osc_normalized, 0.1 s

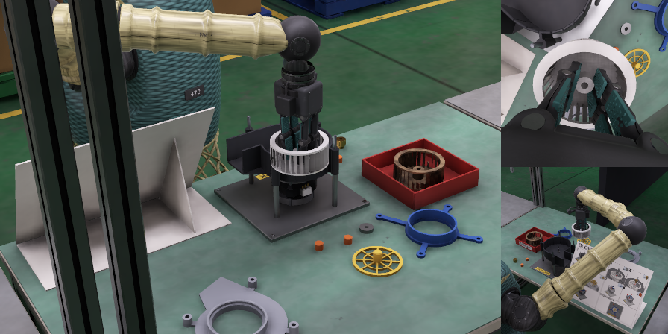R 745 -140 212, 0 0 -100, 98 18 0, 22. Base. Camera 1816 -1129 987, -68 55 -49, 65 76 -4

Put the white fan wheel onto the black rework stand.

[-0.102, 0.081, 0.060, 0.000, 0.000, 0.000, 0.76, 0.000, 0.000, 0.000]
